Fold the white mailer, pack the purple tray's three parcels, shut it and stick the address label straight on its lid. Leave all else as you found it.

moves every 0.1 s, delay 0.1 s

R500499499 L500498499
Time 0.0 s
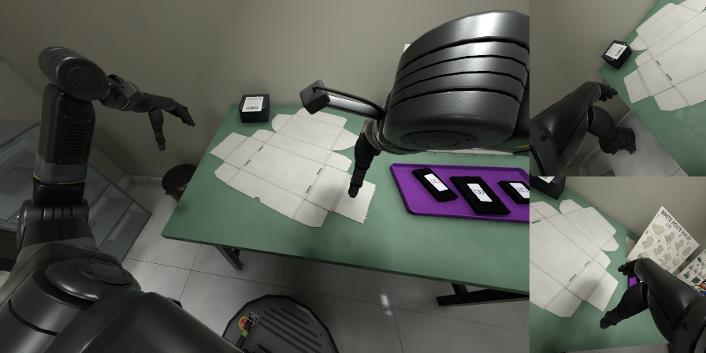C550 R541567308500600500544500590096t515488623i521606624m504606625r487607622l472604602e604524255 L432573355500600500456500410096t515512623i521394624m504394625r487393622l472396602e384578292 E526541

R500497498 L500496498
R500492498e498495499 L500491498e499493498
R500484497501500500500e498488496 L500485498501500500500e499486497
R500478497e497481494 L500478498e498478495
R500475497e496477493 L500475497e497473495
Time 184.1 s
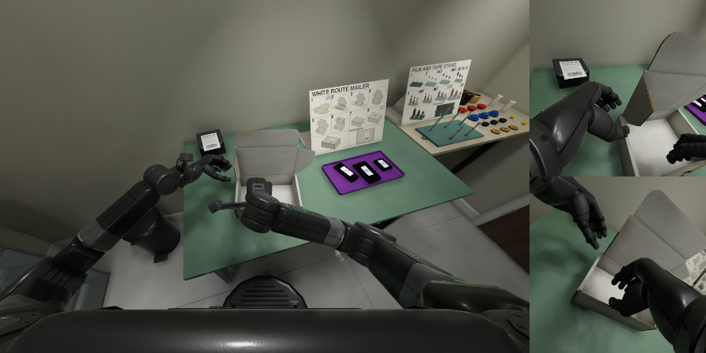C552 R494628328491598516500484599026t513525624i523567626m504566626r487565621l473567609e571615284 L467626353575565508510501401043t515483625i521426625m504425626r488425622l473423609e389605260 E500552

R557494509498500508500i499502500 L507493453501500516500t500495500i500505500m500505500r500505500l500505500
R557495509498500508500 L514495457501500518500t500494500i500505500m500505500r500505500l500505500
R558495510498500508500e560477473 L525497466502500519500t500494500i500505500m500506500r500505500l500505500
R559495510497500508500i500499500e559471471 L534499475502500520500t500494500i500505500m500506500r500505500l500505500
R558495510497500508500t501501501e555467469 L542500482502500520500t500493500i500505500m500506500r500505500l500505500
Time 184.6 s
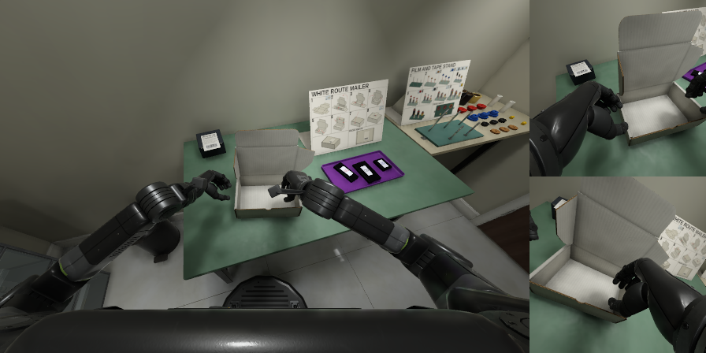C552 R522626333478597512502489599028t514525624i521568626m504567626r487568621l472569610e602609273 L471623331553584511510507401028t515476625i521433625m504433626r488433622l473431609e388607254 E500552

R558495510497501508500e550463467 L548500487502500521500t500493500i500505500m500506500r500505500l500505500
R557495512498501508500e544460468 L554500493502500519500t500494500i500505500m500506500r500505500l500505500
R553496516498501508500e536460473 L559499499501501518500t500493500i500505500m500506500r500505500l500505500
R540498527498500509500e519475489 L562499502501500517500t500493500i500505500m500506500r500505500l500505500
R525500538498500509500e503492506 L561499503502500517500t500493500i500506500m500506500r500505500l500505500
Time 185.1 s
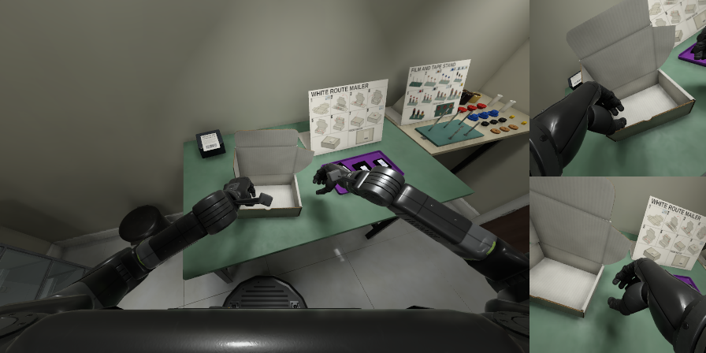C552 R549624338465593508504493600026t515526625i521568626m504567626r487568621l472569610e625591258 L493624326524596515507513401010t515466625i521441626m504443626r488440622l473439609e417620272 E500552

R511502545498500508500 L558503504502500515500t500493500i500506500m500505500r500505500l500505500
R503503546498501507500 L552506506501500512500t500496499m500501499r500506500l500505500e558490520
R500504546498501507500 L543512506500500507500t501489496i499505498m500503498e544491511
R499504545498501507500 L536517507500500503500t502478491i499511495m500506497e529490509
R494503540499500505500 L530520508t503475489i499512494m500507497e518488513
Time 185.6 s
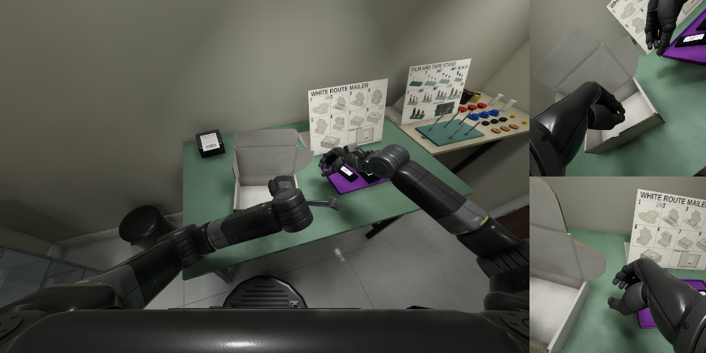C552 R556625359451587504505498600026t515526625i521568626m504567626r487568621l472569610e620591266 L520627328500599517503517401000t515458624i521447626m504448625r488448622l473446609e449617285 E500552

R488501533 L525520508t502486495i499508497m500504499e512485516
R482501524500500501500 L514518505t501496499i499504499m501501500e505489512
R478499516 L505514501t501500499i500502499e499494507
R477499505 L499512499m500501500e495498504
R478498498 L498511498e495498503
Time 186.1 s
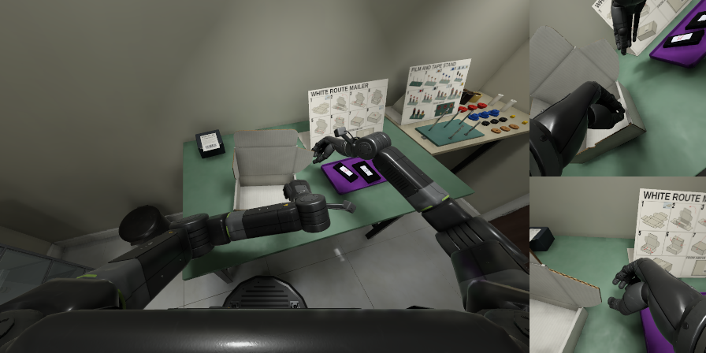C552 R550626375446584502504500600026t515526625i521568626m504567626r487568621l472569610e610595279 L531636331499599517503517401000t515456624i521446626m504450625r488449622l473447609e454611291 E500552

R486499496 L498510498t500497499e496497503
L497513498e495497503
L497515498499501501500e495498503
L496516498e496499503
Li500501500e498501501
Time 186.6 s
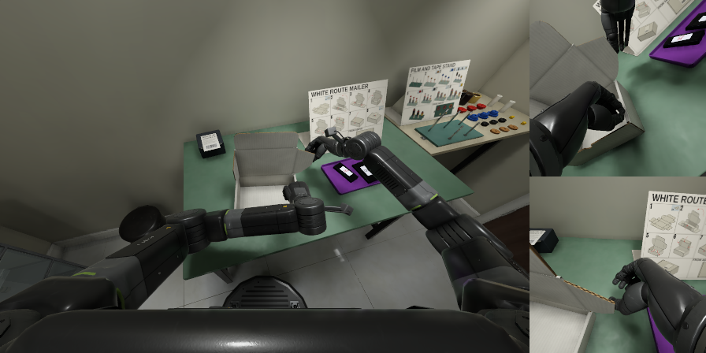C552 R545626375447585503505500600026t515527625i521568626m504567626r487568621l472569610e608596281 L531639332501598519503519402000t515457624i522447625m504450625r488449622l473447609e453609294 E500552

L496516498
hold
Rt500499500
Rt500499499
hold
R499500501
R498500502
R497500502
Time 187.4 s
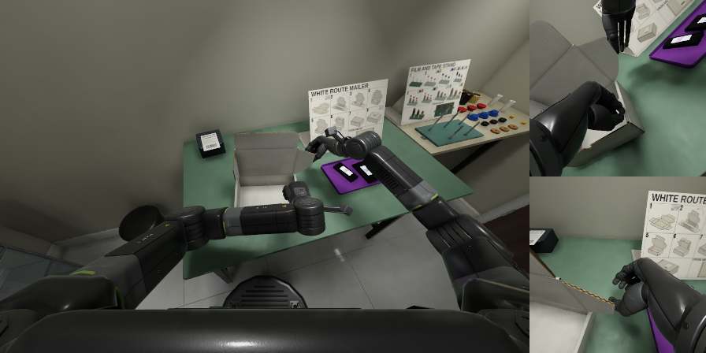C552 R545626375447585503505500600026t515527624i521568626m504567626r487568621l472569610e608596281 L531638332502598520503520402000t515457624i522447625m504450625r488449622l473447609e452608295 E500552

R498500502 Lt500497499
Rt501499501
hold
R499500501
R499500497t500495500i500504499m500505499r500505500l500505500
R500500488500499502500t500488500i500510500m500510500r500510500l500511500
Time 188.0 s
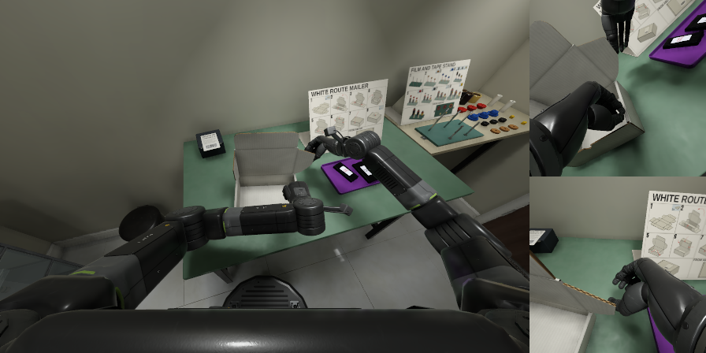C552 R544626375447585503505500600027t515525624i521568626m504567626r487568621l472569610e607596282 L531638332502598520503520402000t514457624i522447625m504450625r488449622l473447609e452608295 E500552

R501500480500499505500t500481499i500515500m500515500r500512500l500515500
R501500477500499508500t501481499r500511500
R499501479500499510500t500484499
R497501482500500510500t500489499
R493502485500500510500
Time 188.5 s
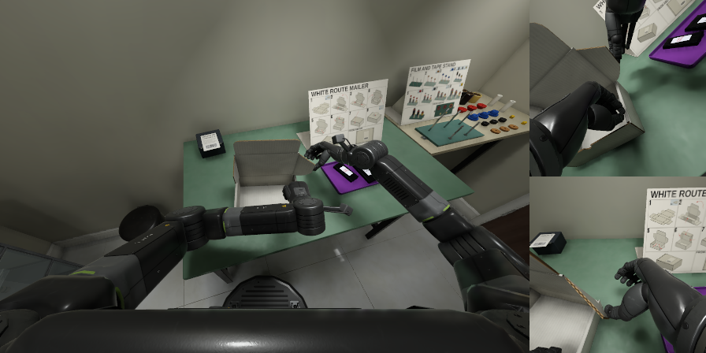C552 R544626367439579503504499600059t516509624i521583626m504583625r487582621l472585610e613598274 L531638332502598520503520402000t514457624i522448625m504450625r488449622l473447609e452608295 E500552

R490502488500500511500t500495500
R487502490500499512500t500497500
R486502493500500511500t501498500
R483502496500500511500t501499500
R480502500500500512500t502500500
